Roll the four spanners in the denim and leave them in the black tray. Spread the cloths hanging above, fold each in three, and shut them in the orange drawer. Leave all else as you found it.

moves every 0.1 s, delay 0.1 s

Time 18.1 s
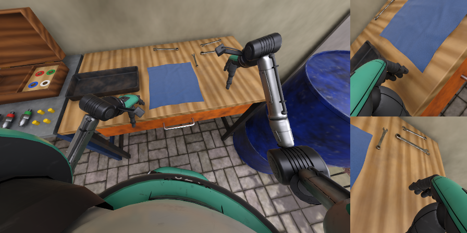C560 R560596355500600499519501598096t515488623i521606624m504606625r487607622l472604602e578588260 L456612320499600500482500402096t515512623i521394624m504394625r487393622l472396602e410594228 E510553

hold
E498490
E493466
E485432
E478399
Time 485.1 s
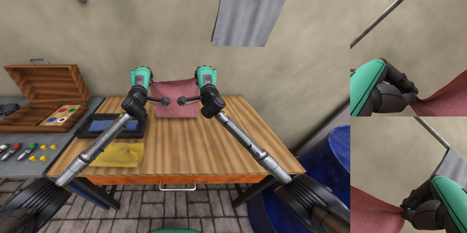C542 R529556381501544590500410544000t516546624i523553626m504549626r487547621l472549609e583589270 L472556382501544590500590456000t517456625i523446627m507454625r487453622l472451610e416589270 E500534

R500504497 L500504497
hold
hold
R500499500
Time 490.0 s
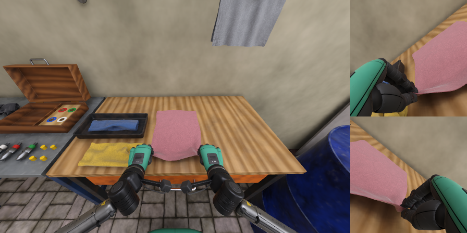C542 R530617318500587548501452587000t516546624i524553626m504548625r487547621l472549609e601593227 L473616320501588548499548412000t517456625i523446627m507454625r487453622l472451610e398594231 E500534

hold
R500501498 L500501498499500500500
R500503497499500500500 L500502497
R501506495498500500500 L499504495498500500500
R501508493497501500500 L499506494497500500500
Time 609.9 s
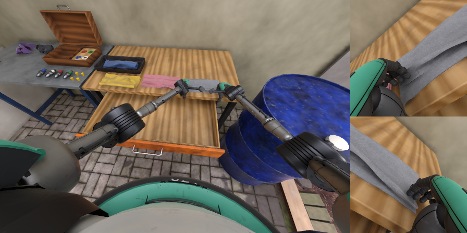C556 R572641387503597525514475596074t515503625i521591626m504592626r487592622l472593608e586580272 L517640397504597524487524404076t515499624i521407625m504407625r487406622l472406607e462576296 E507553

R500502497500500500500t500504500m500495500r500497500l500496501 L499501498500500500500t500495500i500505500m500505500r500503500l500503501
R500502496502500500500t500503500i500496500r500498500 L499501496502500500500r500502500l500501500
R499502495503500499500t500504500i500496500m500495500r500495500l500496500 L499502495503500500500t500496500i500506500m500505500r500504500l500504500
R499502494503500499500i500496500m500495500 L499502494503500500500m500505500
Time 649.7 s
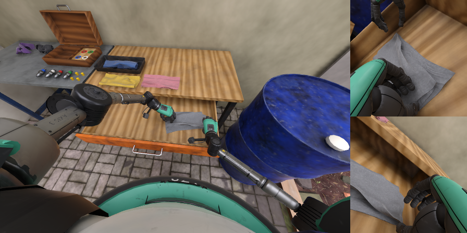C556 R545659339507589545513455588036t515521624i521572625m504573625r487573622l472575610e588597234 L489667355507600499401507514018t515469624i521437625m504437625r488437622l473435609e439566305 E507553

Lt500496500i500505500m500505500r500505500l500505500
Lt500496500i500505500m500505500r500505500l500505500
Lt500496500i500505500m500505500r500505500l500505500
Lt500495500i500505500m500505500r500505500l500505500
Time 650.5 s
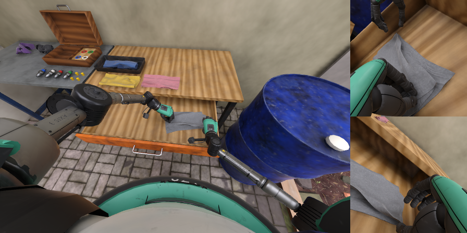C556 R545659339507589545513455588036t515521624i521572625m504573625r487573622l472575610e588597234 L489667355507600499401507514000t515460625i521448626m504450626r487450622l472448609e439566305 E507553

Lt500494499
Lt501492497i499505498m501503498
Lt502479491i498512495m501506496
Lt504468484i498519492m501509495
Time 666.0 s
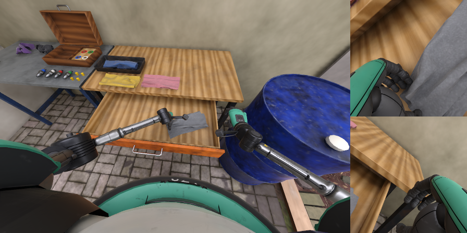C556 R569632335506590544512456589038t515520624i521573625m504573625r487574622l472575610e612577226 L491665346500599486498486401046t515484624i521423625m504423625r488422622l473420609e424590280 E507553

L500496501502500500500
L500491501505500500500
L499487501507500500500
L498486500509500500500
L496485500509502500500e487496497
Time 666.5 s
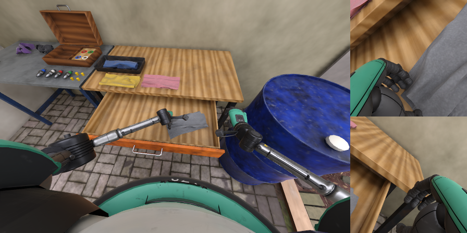C556 R569632335506590544512456589038t515520624i521573625m504573625r487574622l472575610e612577226 L491662347500600492498492400046t515484624i521423625m504423625r488422622l473420609e422590279 E507553

L493486499508503500500
L490487498508504500500
L487489496507504499500
L482489496507504499500
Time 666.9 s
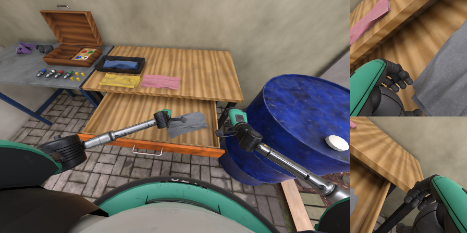C556 R569632335506590544512456589038t515520624i521573625m504573625r487574622l472575610e612577226 L488656347500600505494505400046t515484624i521423625m504423625r488422622l473420609e415588277 E507553

L479490496508504499500
L478493494507504500500
L479495494506503500500
L482497495505502500500
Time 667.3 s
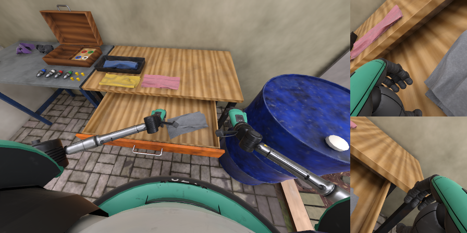C556 R569632335506590544512456589038t515520624i521573625m504573625r487574622l472575610e612577226 L480652346501599515489515402046t515484624i521423625m504423625r488422622l473420609e405585273 E507553

L486498496504502499500
L491499497
hold
hold
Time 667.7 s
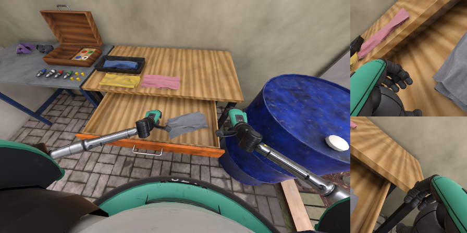C556 R569632335506590544512456589038t515520624i521573625m504573625r487574622l472575610e612577226 L474651344503598521486521403046t515484624i521423625m504423625r488422622l473420609e399582269 E507553

hold
hold
R497499503t500497501i500503500m500503500r500503500l500504500 L501492502501500500500t500503500i500497500m500497500r500497500l500497500
R493497507499500500500t500491501i500509500m500509500r500509500l501508500 L501483505502500500500t500507500i500493500m500493500r500493500l500496500
R489496512t500490500i500510500m500510500r500510500l501508500 L501474509502500500500l500496500e495491507
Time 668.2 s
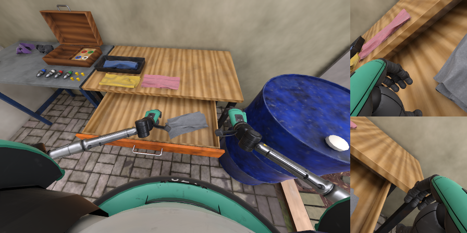C556 R568632336506590544512456589042t515518624i521575625m504575625r487576622l472578610e612578226 L474649345503598522486522403050t515486624i521421625m504421625r487420622l473418609e399582269 E507553

R487496516499500500500l500506500 L502469511503500500500l500496500e495490509
R485496519498500501500l500504499 L502468515503500500500l500497500
R484496522 L503473517503500499500t500502500i500498500m500498500r500498500l500497500
R482497524498500500500t500494500i500506500m500506500r500506500l500503500 L503481521503500499500t500507500i500493500m500493500r500493500l500494499
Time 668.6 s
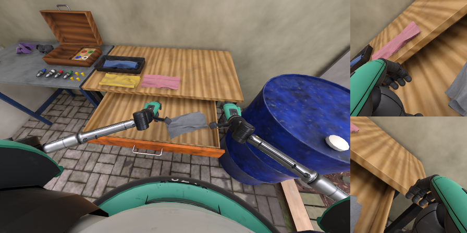C556 R563630343506591541513458590059t515510624i521584625m504584625r487584622l473586609e608582232 L475636350503597525486525404060t515491624i521416625m504416625r487415622l473413609e397578272 E507553

R481499526t500490500i500510500m500510500r500510500l500507499 L504489523503500500500t500509500i500491500m500491500r500491500l500492498
R482499528 L504494525503500500500i500493500
R482499529l500505498 L504496527503500499500l500497499
R482499529500500500500 L505496529503500499500
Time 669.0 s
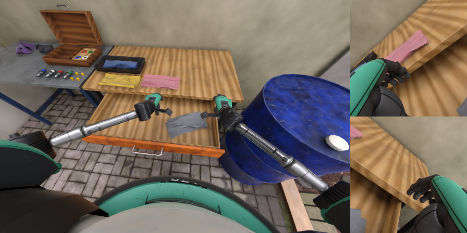C556 R555630354506592540513460591078t515501624i521593625m504593625r487594622l473592608e600587242 L477632360504596529486530405078t515499624i521407625m504407625r487406622l473406608e400578276 E507553

R482499531499500500500e479503529 L505496532503500500500r500499500e514500516
R482499533e478501531 L505497534503500500500
R481499534e475500530 L505498536
R481500535e472499530 L506499538502500499500
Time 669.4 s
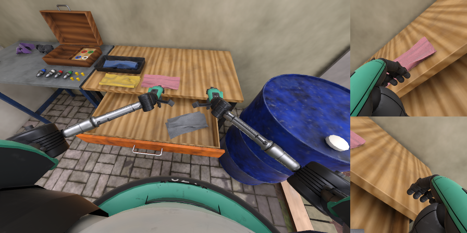C556 R548630367506592538513461591079t515500624i521594625m504594625r487594622l473593608e591589254 L479631374504594533487533407079t515500624i521406625m504407625r487405622l473404607e406579282 E507553

R482500536500500500500 L506497540503500499500
R484500535 L506499538503500500500
R485499532 L505499536503500500500
R488500526500500500500 L505499530
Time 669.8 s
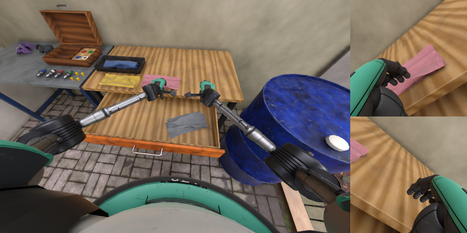C556 R541631382506592538513462592079t515500624i521594625m504594625r487594622l473593608e580587267 L482630390505593535487536408079t515500624i521406625m504407625r487405622l473404607e416578289 E507553

R491500520 L503499523
R495500511 L502499512
L501499504501500500500
L500499500
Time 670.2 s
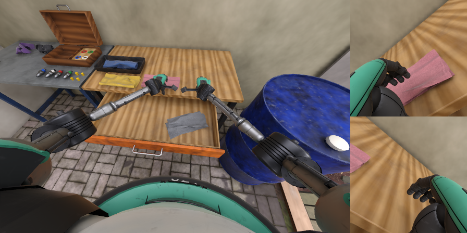C556 R538631389506593537513462592079t515500624i521594625m504594625r487594622l473593608e572584274 L483630398505593536487537408079t515500624i521406625m504407625r487405622l473404607e424577294 E507553

R500499499
hold
hold
B500502500
B500507500
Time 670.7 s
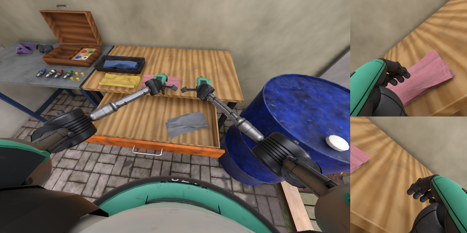C556 R538631389506592538513462592079t515500624i521594625m504594625r487594622l473593608e571584274 L483630398505593537487537408079t515500624i521406625m504407625r487405622l473404607e424578294 E507553

B500514500
R498499500499500500500 B500522500
B500529500
B500536500
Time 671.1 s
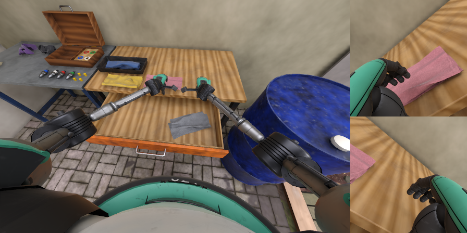C556 R537631389505593537513462592079t515500624i521594625m504594625r487594622l473593608e572584274 L483630398505593537487537408079t515500624i521406625m504407625r487405622l473404607e424578294 E507553

B500543500
B501548500
B501553499
B500557499
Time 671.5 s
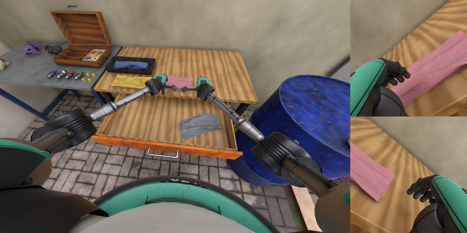C556 R538631389505593537513463592079t515500624i521594625m504594625r487594622l473593608e574584274 L483630398505593537487537408079t515500624i521406625m504407625r487405622l473404607e426578293 E507553

B500560500
B500562500
B501564500
B500564500
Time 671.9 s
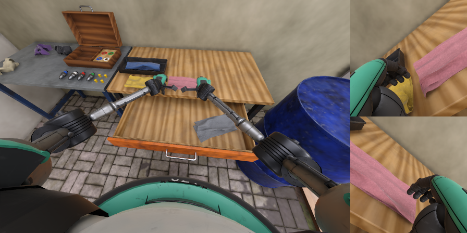C556 R538631389505593537513463592079t515500624i521594625m504594625r487594622l473593608e575584274 L483630398505593537487537408079t515500624i521406625m504407625r487405622l473404607e427578293 E507553

B500563500
B500562500
B501560500
B501556500
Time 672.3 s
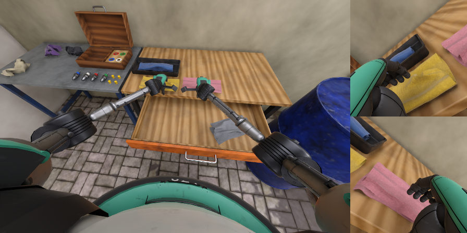C556 R538631389506593537513463592079t515500624i521594625m504594625r487594622l473593608e575584274 L483630398505593537487537408079t515500624i521406625m504407625r487405622l473404607e427578293 E507553

B500551499
B500547499
B500541500
B500535500
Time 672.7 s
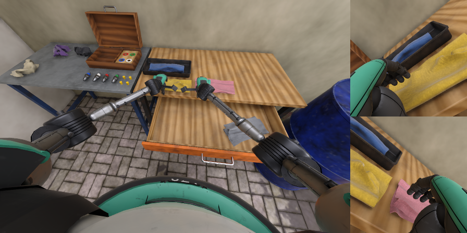C556 R538631389506593537513463592079t515500624i521594625m504594625r487594622l473593608e574584274 L483630398505593537487537408079t515500624i521406625m504407625r487405622l473404607e426578293 E507553

B500528500
B500521500
B500513500
hold
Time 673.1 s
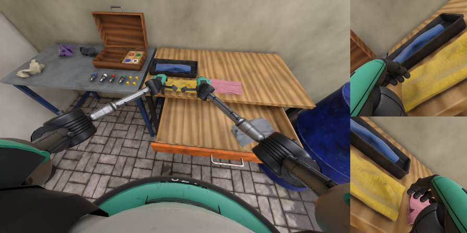C556 R538631389506593537513463592079t515500624i521594625m504594625r487594622l473593608e573584274 L484630398505593537487537408079t515500624i521406625m504407625r487405622l473404607e425578293 E507553

hold
hold
B500501500 E494496
E481489
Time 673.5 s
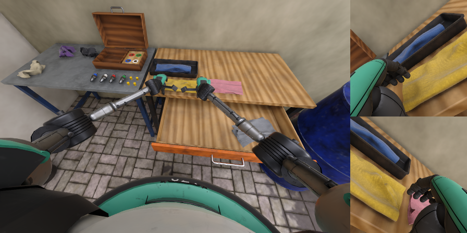C556 R537631389505593537513463592079t515500624i521594625m504594625r487594622l473593608e571584274 L483630398505593537487537408079t515500624i521406625m504407625r487405622l473404607e423578294 E507553

E470482
E472484
hold
hold
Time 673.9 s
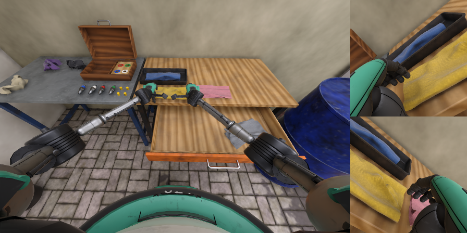C553 R521632391502593537503463593079t515500624i521594625m504594625r487594622l473593608e567585280 L466631395501593537496537407079t515500624i521406625m504407625r487405622l473404607e418579285 E501549

hold
hold
hold
hold
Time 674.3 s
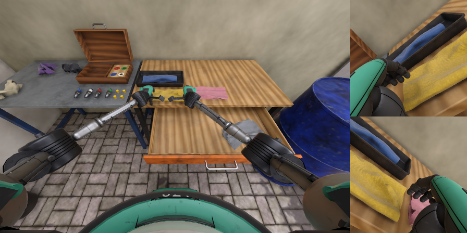C552 R519632392501593537502463593079t515500624i521594625m504594625r487594622l473593608e566585281 L464631394501593537498537407079t515500624i521406625m504407625r487405622l473404607e417579283 E500549

R497501500t500503500i500499500m500499500r500499500l500499501 L497501500499500500500t500499500i500501500m500501500l500501500
R494503501499500500500r500496500 L494502501498500500500t500496500i500502500r500502500l500502501
R490505502498500500500t501511501i500495501m500497500 L490505503497500500500t501491501i500504501m500503501
R489507502497500500500t500505500i500495500m500495500r500497500l500497501 L488507504497500500500t500498500i500502500m500503500l500503501
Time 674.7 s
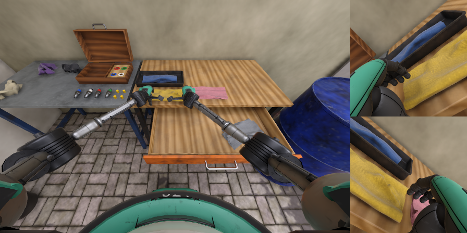C552 R517633392501593536502464593075t515503624i521593625m504593625r487592622l473592608e565585282 L462632395501593536498536407075t515498624i521408625m504407625r487406622l473406607e416578284 E500549

R490509502497500500500m500495500r500496500 L490509503496500500500t500498500i500501500m500501500r500503500
R494510502497500500500i500497500m500496500 L493511503496499500500t500494500i500503500m500502500
R497511502496500500500t500504500i500499500m500499500 L497512503496499500500t500501500i500499500m500501500
R500511503496500500500t500499500i500499500m500499500 L500511503496500500500i500500499
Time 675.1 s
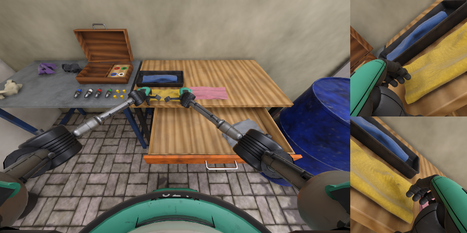C552 R514637393501595532502468595065t515507624i521587626m504587625r487587622l473589609e560584284 L458637396500595530499530405066t515492625i521411626m504410625r487409622l473409608e417577285 E500549

R500510503t500499500 L500509502497500500500
R500508502498500500500 L500508501498500500500t500502500
R500504500 L500504501
L500501500
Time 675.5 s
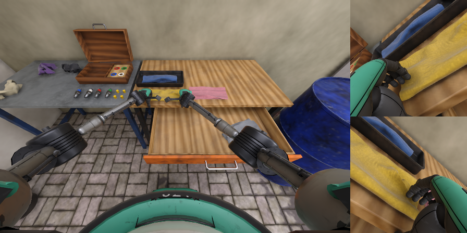C552 R513641394501596528502472596065t515507624i521587625m504587625r487587622l473589609e556582286 L458640396500596526498526404071t515497625i521410625m504411625r487410622l473409608e421577287 E500549

Lt500499500i500500501
hold
R500500500
R500501500
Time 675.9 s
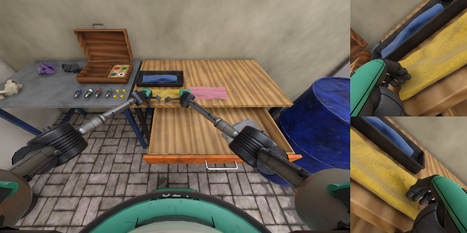C552 R513641394501596528502472596065t515507624i521587625m504587625r487587622l473589609e556582286 L458640397500596527498527404071t515497625i521410626m504411625r487410622l473409608e421577287 E500549

L500501500
R500501500
R500501500 L500501500
R500501500 L500501500
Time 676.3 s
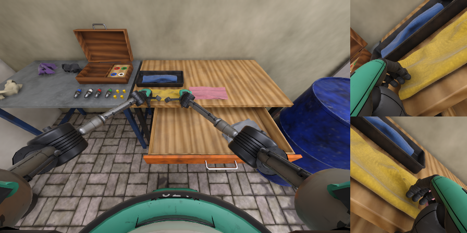C552 R514642394501596528502472596065t515507624i521587625m504587625r487587622l473589609e556582286 L458641397500596527498527404071t515497625i521410626m504411625r487410622l473409608e421577287 E500549

R500501500 L500501500
hold
Lt500499499
hold
hold
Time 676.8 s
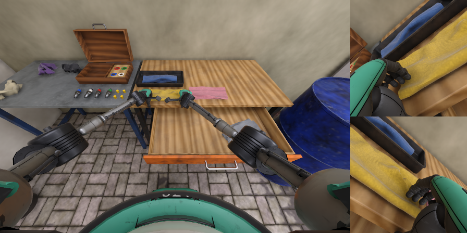C552 R514642394501596528502472596065t515507624i521587625m504587625r487587622l473589609e555582286 L458641397500596527498527404071t515497624i521410626m504411625r487410622l473409608e421577287 E500549

Lt500499500i500500499
L500499500
R500499500e504506500 Le496504501
Re507512500 Lm500499500e493508501
Re509517501 Lt500498501i500500501e490512501
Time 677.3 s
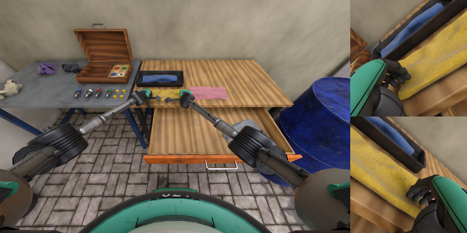C552 R513642394501596528502472596065t515507624i521587625m504587625r487587622l473589609e556582286 L458640397500596527498527404071t515496624i521410625m504411625r487410622l473409608e421577287 E500549

R499498501e510518502 L500498501t500499501e489512501
Re510520502 L500498501m500501500e489514502
Re510522503 Le488516502
Re511523503 Lt500499500e488517503
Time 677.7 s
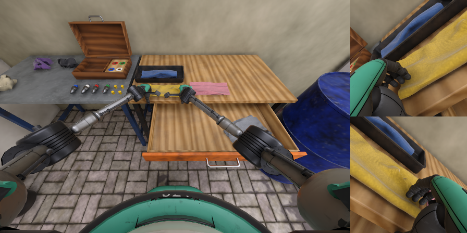C553 R513635391501596528502472596065t515507624i521587625m504587625r487587622l473589609e559583284 L458633394500596527498527404071t515496625i521410626m504410625r487410622l473409608e417575285 E500549

Re510523504 Le488517503
Re509523505 Le489517503
R500499500e508522505 Le490517504
Re507520505 Le491516504
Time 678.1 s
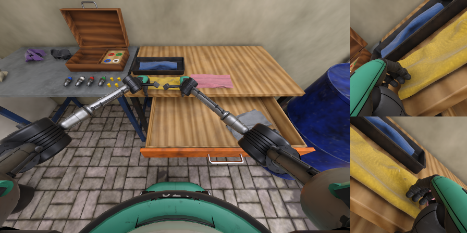C555 R513625388501596528501472596065t515507624i521587625m504587625r487587622l473589609e563582282 L458623391500596527498527404071t515497625i521410626m504411625r487410622l473409608e412573283 E500549

R500500500e506517505 L500499501e493513504
Re504514504 L500500500e494511503
Re503512503 L500501500e496509503
R499501500 Le498507502
